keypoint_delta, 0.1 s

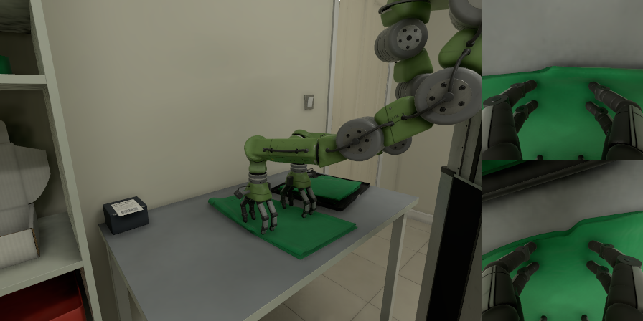R 203 414 887, 0 100 0, 57 0 -82, 80, tips 18 -48 147, 18 48 146, -18 48 147, -18 -48 147. L 47 415 779, 0 100 0, -57 0 82, 80, tips 18 48 147, 18 -48 146, -18 -49 146, -18 47 146. Base. Camera 1232, -1 24 97, 100 2 0

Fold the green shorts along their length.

R500503500498499504504499497t500499500i500501501m500499500r500500499 L501505499500499501500499501t500500500i500500500m500502501r500502501 B500500500
